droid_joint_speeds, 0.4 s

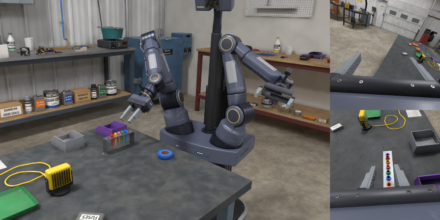R joints -15 13 15 122 86 -43 101, 503 -129 127, 81 -9 -58, -13 -99 -2, 40. L joints 78 -38 -13 137 81 81 73, 254 392 255, 99 9 -7, 11 -97 21, 110. Torso joints 352. Base. Camera 1380 692 561, -78 -55 -31, -58 81 2

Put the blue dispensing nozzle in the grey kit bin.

[0.01, 0.02, 0.03, 0.02, -0.01, -0.09, 0.06, 0.63, 0.00, 0.00, 0.00, 0.00, 0.00, 0.00, 0.00, 0.00, 0.000, 0.000, 0.000, 0.000]
